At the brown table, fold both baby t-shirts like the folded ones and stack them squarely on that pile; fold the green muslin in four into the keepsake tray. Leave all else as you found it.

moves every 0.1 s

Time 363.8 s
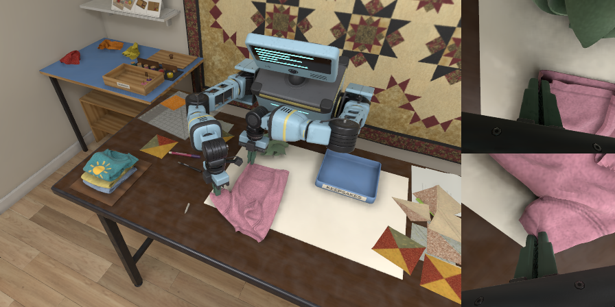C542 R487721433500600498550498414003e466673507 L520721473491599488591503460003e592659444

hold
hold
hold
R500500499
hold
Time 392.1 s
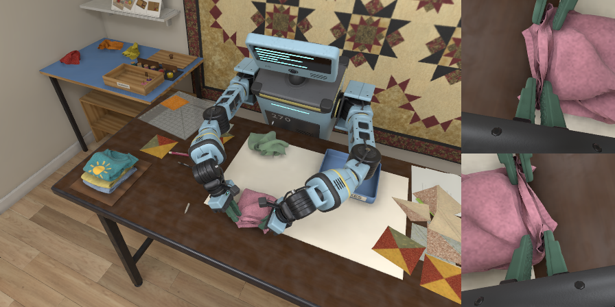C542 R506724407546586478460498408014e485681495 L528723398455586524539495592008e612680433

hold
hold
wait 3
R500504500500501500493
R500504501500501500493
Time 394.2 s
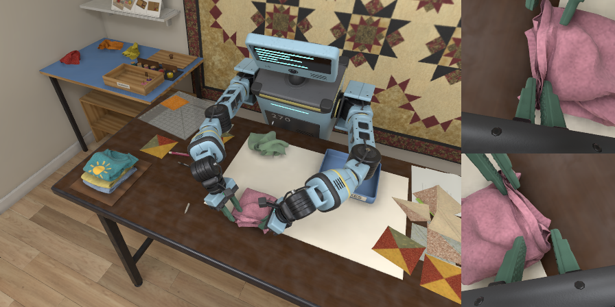C542 R505720407546586479438514423034e487679494 L528723398455586524539495592008e612680433

R499506499504506498500
R499508500502502499503
R500508500
R500508499
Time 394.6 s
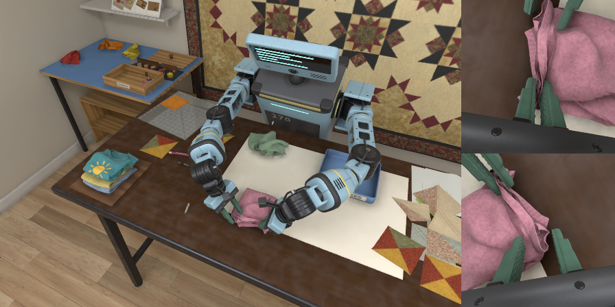C542 R505723407546586480436517425037e489680494 L528723398455586524539495592008e612680433

hold
hold
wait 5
R500502499
hold
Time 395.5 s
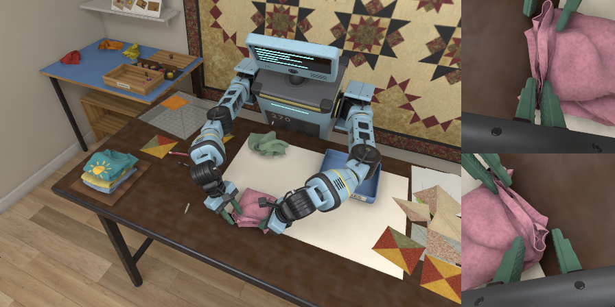C542 R505724407546586480436517425037e489680494 L528723398455586524539495592008e612680433

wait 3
R500504499
R500505499
hold
hold
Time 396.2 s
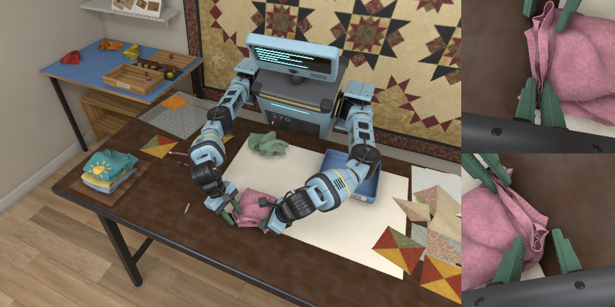C542 R505724407547586480436518425037e489681494 L528723398455586524539495592008e612680433

hold
R500505499500500500494
R501505500500500500490
hold
R500506500500500501494
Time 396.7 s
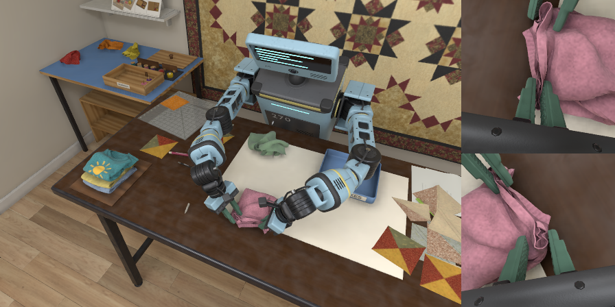C542 R505724407547586480436518425028e488681494 L528723398455586524539495592008e612680433

hold
R500506500500500501496
hold
R500507500501500500494
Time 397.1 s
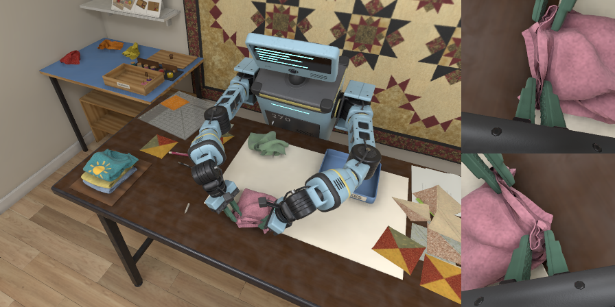C542 R506724407547586480436517425018e486681495 L528723398455586524539495592008e612680433

hold
R500508501500500501493
R501508502500500501493
R501509503
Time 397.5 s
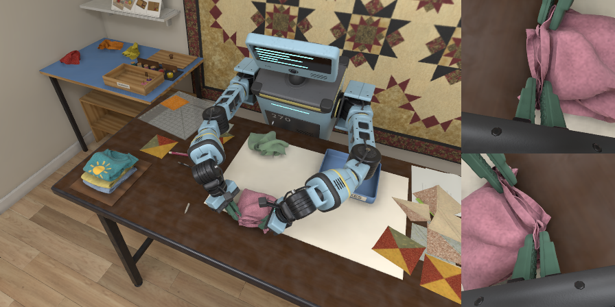C542 R506724408547586480436517425007e484682496 L528723398455586524539495592008e612680433

R502509502
hold
hold
hold
hold
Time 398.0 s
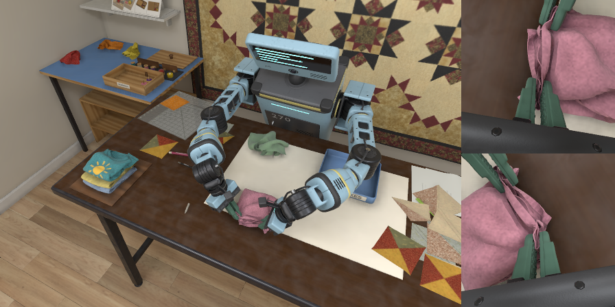C542 R507724408547586479436517425007e483682496 L528723398455586524539495592008e612680433

R501503501502499501500 L501500501500502499500
R501497501 L501495502499503499500
R501490501501499501490 L501489503e502488500
R501483502500498501500 L501483504499502500500e502487500
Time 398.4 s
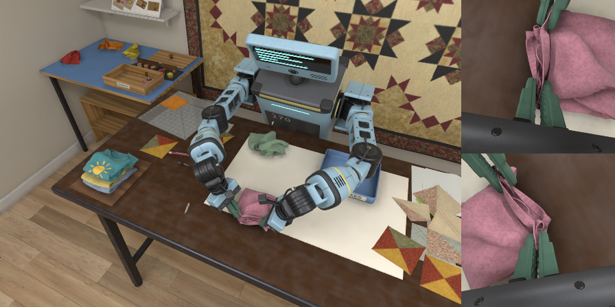C542 R507721409546587481437518424005e484681496 L528719399456586525542495591008e612677433

R501480503499497501500 L502480504
R502480504498497501500 L502481505499501500500
R502478505498497501500 L503478505498500501500
R503477507497497501500 L503478507498500501500
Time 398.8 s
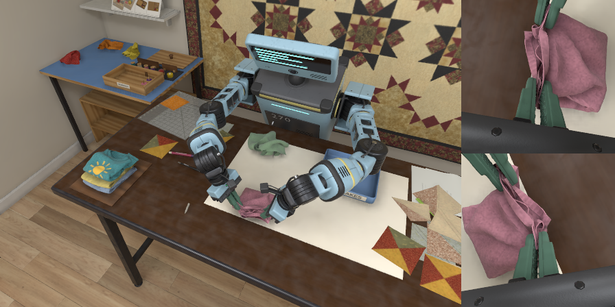C542 R508712411546587481440514421005e482676497 L529710401456587523543498590008e615673433

R504476508496497502500 L504476507498500501500
R503476508495497502500 L503476508498500501500
R503475508494496502500 L503476507496500502500
R503474509493496503500 L503476508494500503500
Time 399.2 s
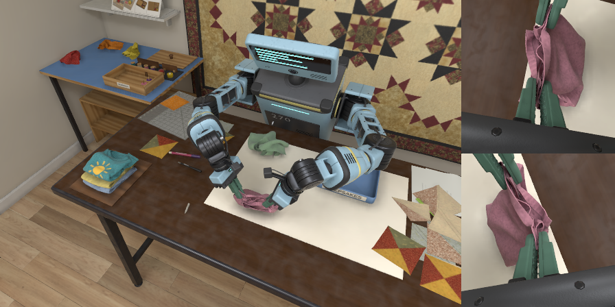C542 R509701414544586476444505417005e475672501 L530699405454587519543504590008e620667433

R502474508493497504500 L503474507494500504500
R501474507492497505500 L502474506494500504500
R500475504492498504500 L500475503493500504500
R499475502492498504500 L498476502493500503500
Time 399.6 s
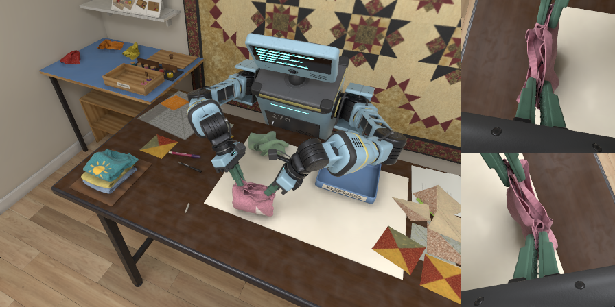C542 R510689417540586467447492416004e470667505 L531688407449585509542516589008e625662433

R498476501493499504500 L498477501494500503500
R498475501493499503500 L498477500493500503500
R498477501493500503500 L498478500493500503500e505487504
R497478501493500504500 L497478501494500504500e505487504
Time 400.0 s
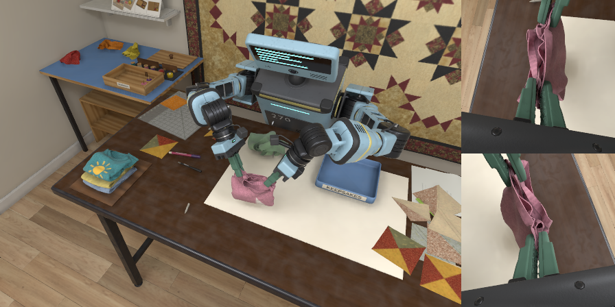C542 R509678417535583458448480417004e468662508 L530678407445583501541527587008e627657435

R498481501494500503500 L498481501494500503500
R499482501495500503500 L498483501494500503500
R499484501495501502500 L498484501495500503500
R498487501495501502500 L499487501496500502500
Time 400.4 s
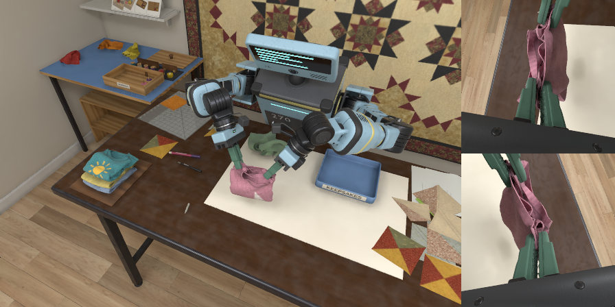C542 R508671418532581451449471419004e467658510 L529670408442581494540535585008e628653436

R498493500 L499493500
hold
hold
R501500500
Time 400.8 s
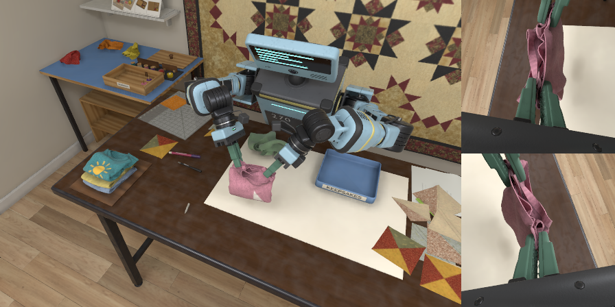C542 R508670418531580450449470420004e467658511 L529669408441581493540536584008e628652436

hold
hold
hold
R500499501 L501500501
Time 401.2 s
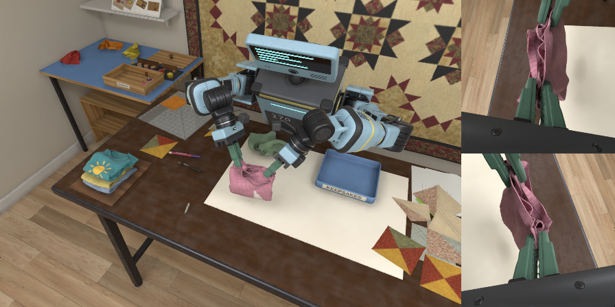C542 R508669418531580450449470420004e467657511 L529669408441581493540536584008e628652436

hold
L500500500
hold
hold
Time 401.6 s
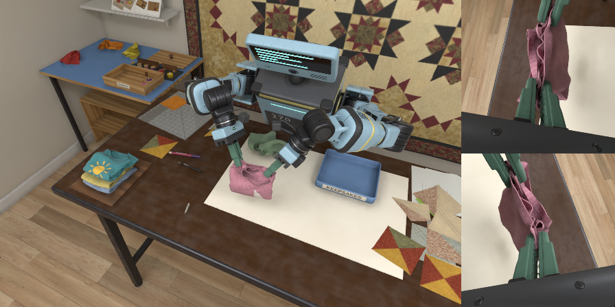C542 R508669418531580450449470420004e467657511 L529669408441581493540536584008e628652436

hold
hold
hold
hold
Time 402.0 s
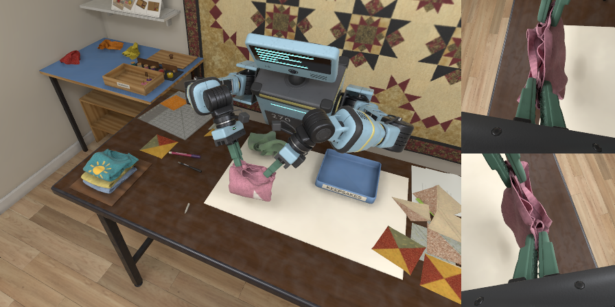C542 R508669418531580450449470420004e467657511 L529669408441581493540536584008e628652436

hold
hold
hold
hold
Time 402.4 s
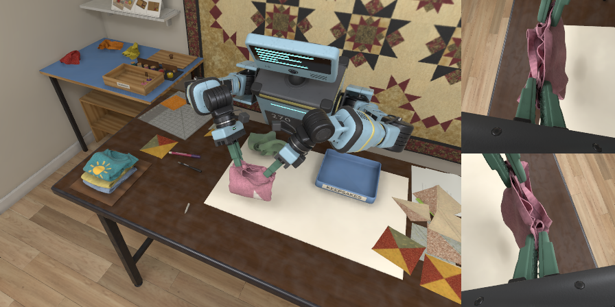C542 R508669418531580450449470420004e467657511 L529669408441581493540536584008e628652436

hold
hold
hold
B500497500
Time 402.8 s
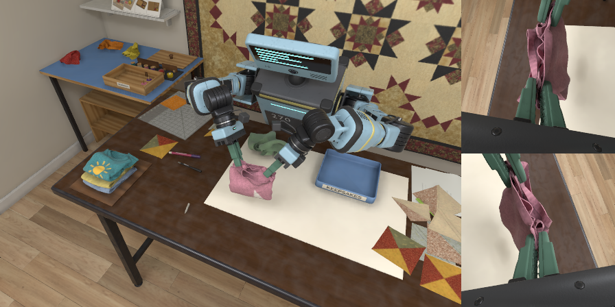C542 R508669418531581450449470420004e467657511 L529669408441581493540536584008e628652436

B499493500
B499489499
B499486499
B499484499
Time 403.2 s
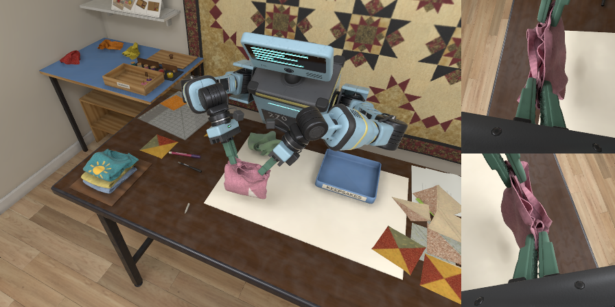C542 R503669421531580450449470420004e463657514 L524669411441581493540536584008e625652439

B499481499
B499478499
B498476499
B498473499
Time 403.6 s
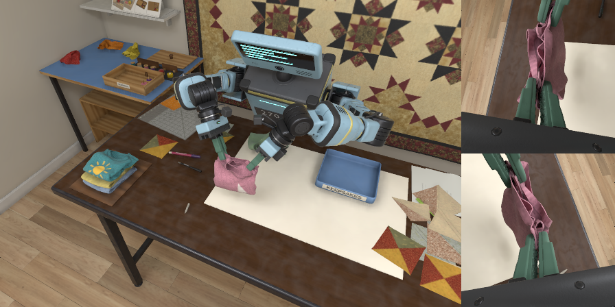C542 R494669426531581450449470420004e455657519 L515669416441581494540536584008e616652443

B498471499
B498469498
B498467498
B498465498
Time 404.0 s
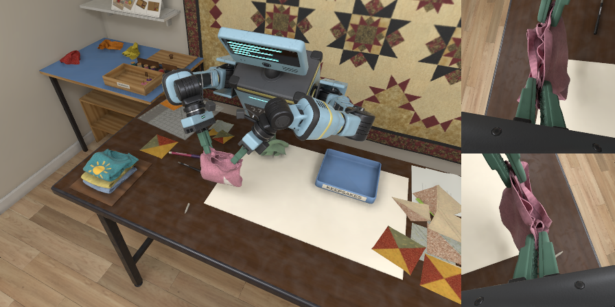C542 R481669434531581449448470420004e442657527 L502669424441581494541536584008e604652450

B497464498
B497463498
B497462499
B498462498
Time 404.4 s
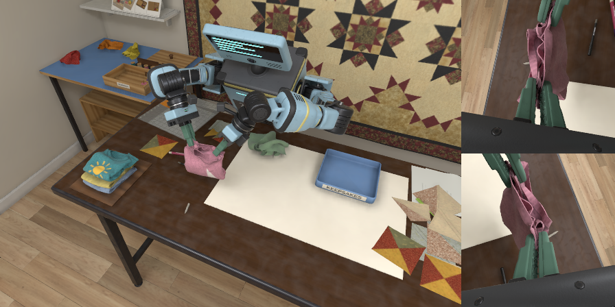C542 R466669443531580449448470420004e428657536 L487669433441581494541536584008e589652459

B498462498
B497461498
B497462498
B497462498
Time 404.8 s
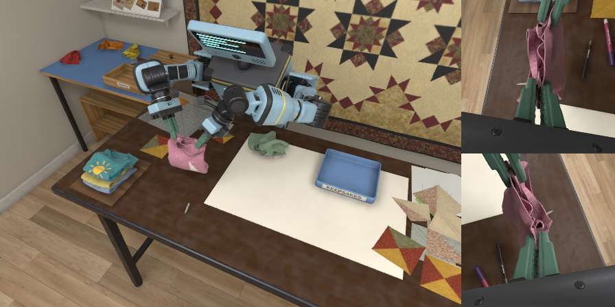C542 R451669453530580449447470421004e413657546 L472669442441581494542536583008e574652468

B498463498
B498465498
B498466498
B498467499
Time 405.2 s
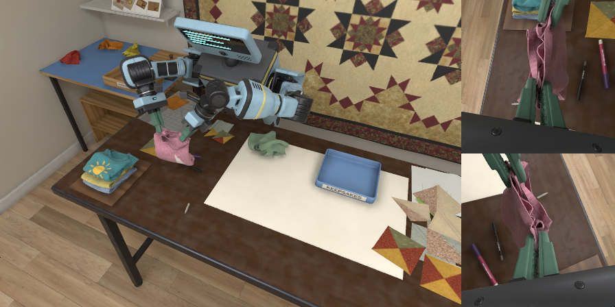C542 R437669462530580449447470421004e400657555 L457669451441581495542536583008e559652476

B498469499
B498472499
B498474498
B498476499
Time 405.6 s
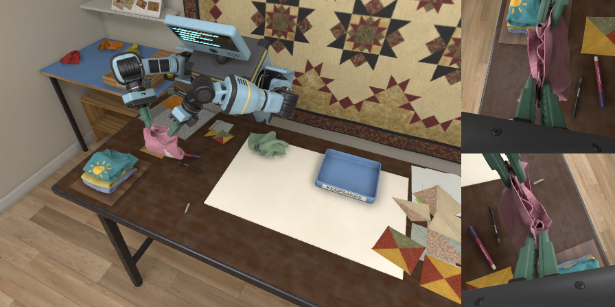C542 R426669469530580449446470421004e389657562 L446669458441581495543536583008e548652482

B498479499
B499482499
B499485499
B499488500
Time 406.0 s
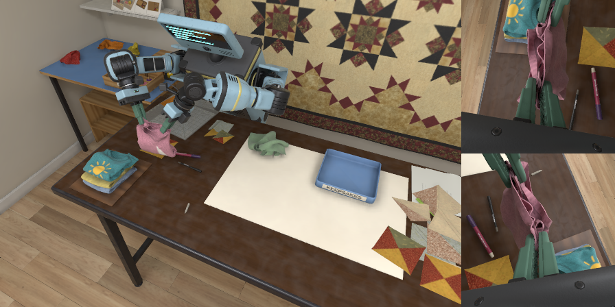C542 R419669473530580449446470421004e382657567 L440669462441581495543536583008e541652487

B499491500
B500494499
hold
hold
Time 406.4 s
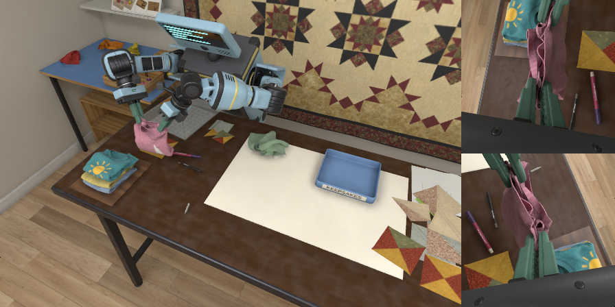C542 R417669474530580449446470421004e379657569 L437669464441581495543536583008e538652488

hold
hold
hold
hold
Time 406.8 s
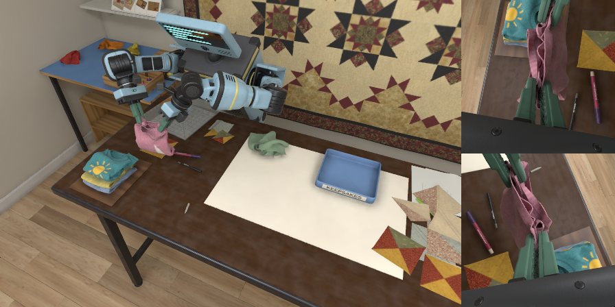C542 R417669474530580449446470421004e379657569 L438669463441581495543536583008e538652488

hold
R495498499498500501500 L495498499498500501500
R489495498497500502500 L489495498497500502500
R484493498496500502500 L484493498496500503500
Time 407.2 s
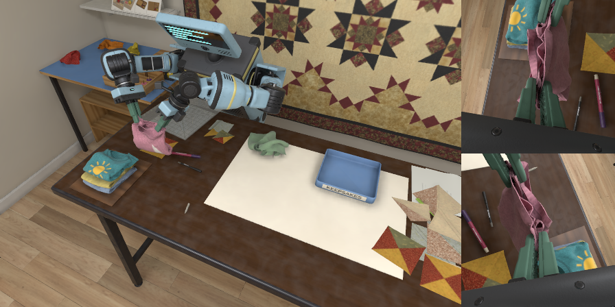C542 R414668474528579446447466422004e379657569 L435668463440579493542540582008e536652489

R482493498495500503500 L483493498495500503500
R482493497494500503500 L482493497494500503500
R481492496493500503500 L481493496494500503500
R478492495493500504500 L479493495494500504500
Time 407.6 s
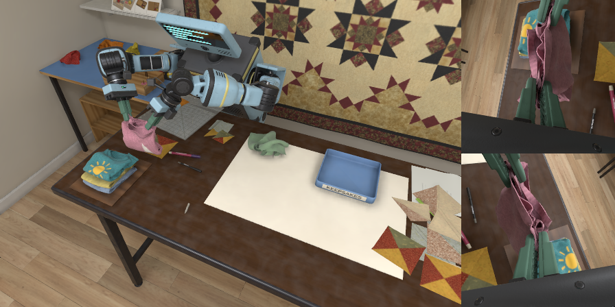C542 R406664472525575439449457426004e376657572 L426665461436576486541548578008e531650490

R477493495493500504500 L477493495493500504500
R476494494493500504500 L477494495492499504500
R475495493492500504500 L476494495492499505500
R475495493492500504500 L475496494492499505500
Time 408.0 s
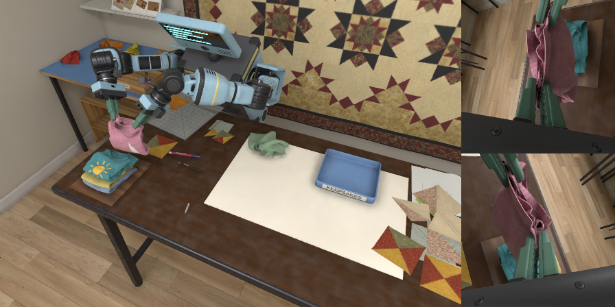C542 R395662469521569431452446431004e373658574 L416662458432570477537560571008e523650492

R474497492491499505500 L474498492492499505500
R474498492491499505500 L474499492492499505500
R473499492491499504500 L474499493491499505500
R473500491491499504500 L473500493491499505500
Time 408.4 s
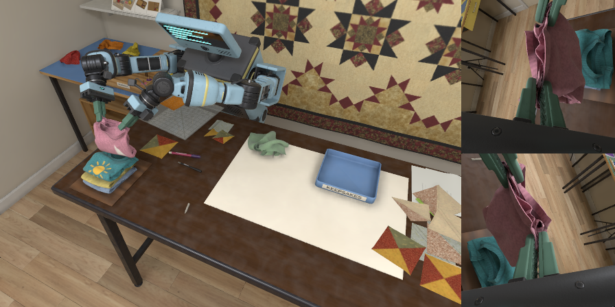C542 R383661465518561423457434438004e370662576 L404661455428561467532571563008e515651494

R473500491491499505500 L473501492491499505500
R473500490491499505500 L473501491491498505500
R475500490491499504500 L475500491491498505500
R478500489492499504500 L477500490492499505500
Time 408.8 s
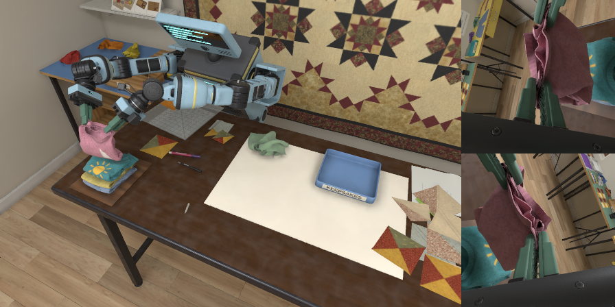C542 R372661461516551415462424447004e369665577 L393662450425552458525580554008e505653498

R479501488492499504500 L480501489492499504500
R483501487492499504500 L483503488492499504500
R484504487492500504500 L484504488493499504500
R487506487493500503500 L486506488494500504500
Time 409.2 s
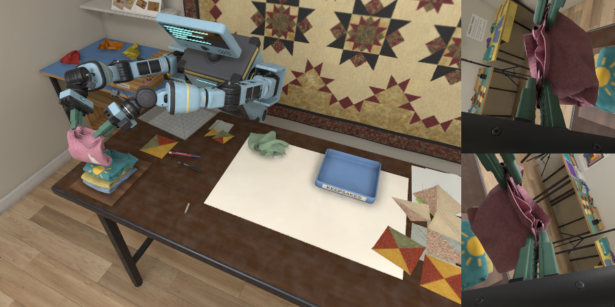C542 R364662455514542410467416456004e370669574 L386663445423543453521587545008e497657501

R488507489494500502500 L488508488494500503500
R490508489495501502500 L490508488495500503500
R492507490495501502500 L491508491496500502500
R495505495497500502500 L495504495
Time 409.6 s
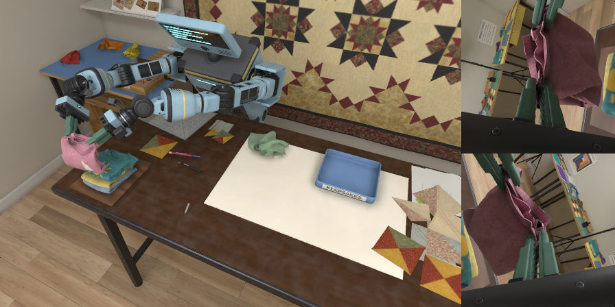C542 R360666450512536407469413462004e372672571 L382666441422537450518591538008e491662504

R498501499 L499501499499500501500
hold
hold
hold
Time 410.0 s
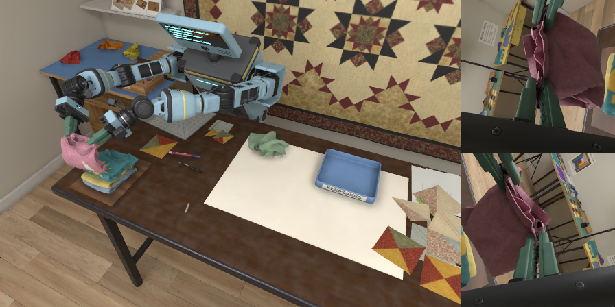C542 R360666450512535407470412462004e372672571 L382666441421536450518591538008e491662504

hold
hold
R500500500
hold
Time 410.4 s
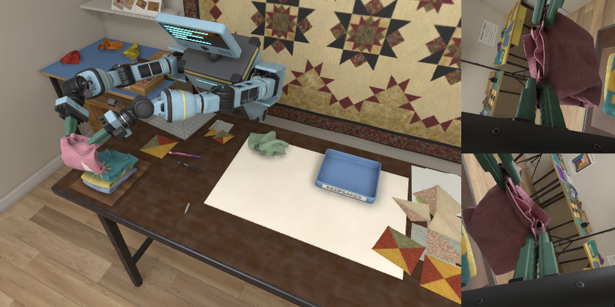C542 R360666450512535407470412462004e372672571 L382666441421536450518591538008e491662504

hold
hold
hold
R500505500 L500505500
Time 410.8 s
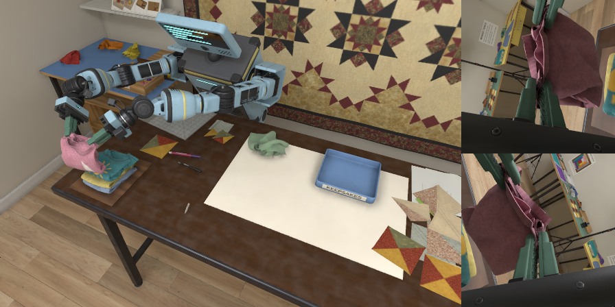C542 R360666450512535407470412462004e372672571 L382666441421536450518591538008e491662504

R500510500 L500510500
R500514501 L500513500
R501515501 L501514501
R501515502 L502515503
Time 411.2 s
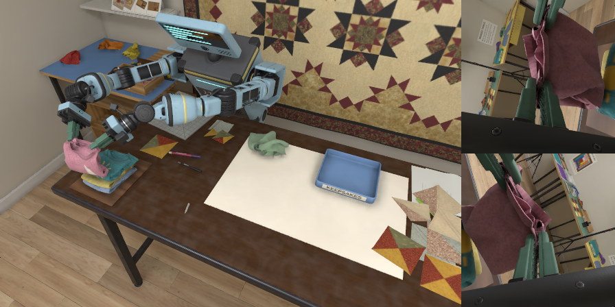C542 R360672451512535407470412462004e371676573 L382673441421536450518591538008e493664502

R502515504501500499500 L502515505
R504515509502500499500 L505515508502500499500
R507515513502500499500 L507515513503500498500e514494492
R507515515502500499500 L509513514
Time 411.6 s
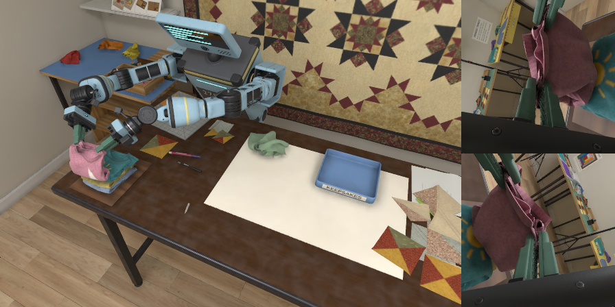C542 R363679455513538408469414460004e366680577 L384679445422539451519590540008e498663498

R508514515502500499500 L508512516502500499500
R508512515502500499500 L509513516
R508513516502499499500 L509512516502500499500
R508513516502499499500 L509512515502500499500
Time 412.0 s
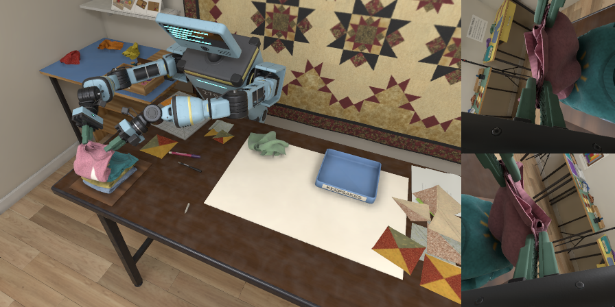C542 R366685462514540410467416457004e361683585 L388685452422541452520588543008e505662495

R508513515502500499500 L508512516502500499500
R508513514502500499500 L508513515502500499500
R507513513502500499500e493500515 L507513514502500499500
R506514512502500499500e494500514 L507513512502500499500
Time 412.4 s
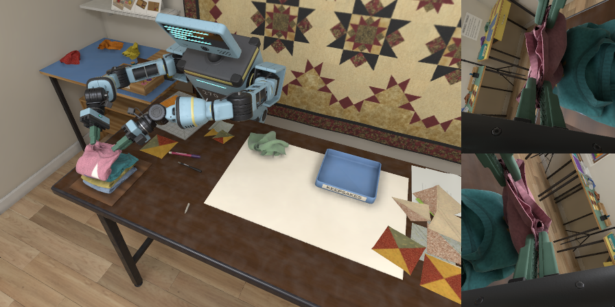C542 R369690468514543411466417455004e358685592 L391691459423543453521586546008e509663492

R506512512502500499500e496505510 L506512511502500499500
R505512510502500499500e497506508 L505512510502500499500
R505512508e497504507 L505512509502500499500
R504511507502500500500 L504510507502500499500
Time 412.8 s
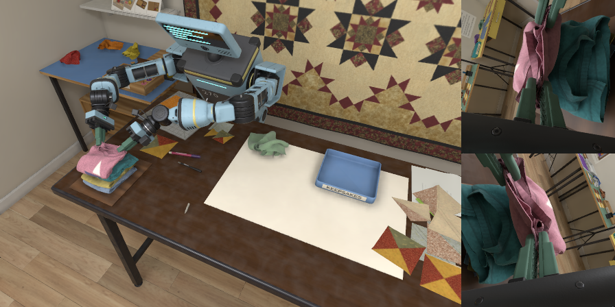C542 R371696473514545412465419453004e356687596 L393696463424546455522585548008e511664491

R503508506 L503508506501500499500
R502505504501500499500 L502505504
hold
hold
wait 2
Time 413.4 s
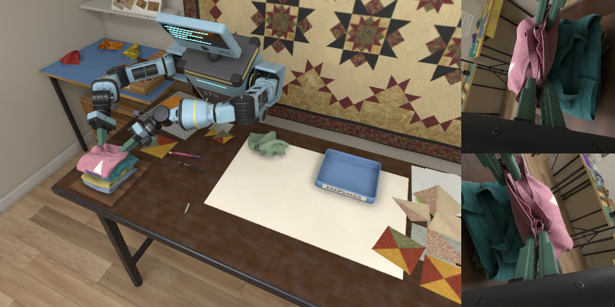C542 R372698474515546413464420452004e356687597 L394698465424547455523584549008e512665491

R501506503 L502505503
R503511505 L503511506
R503513506 L504512506
R503511505 L503510505
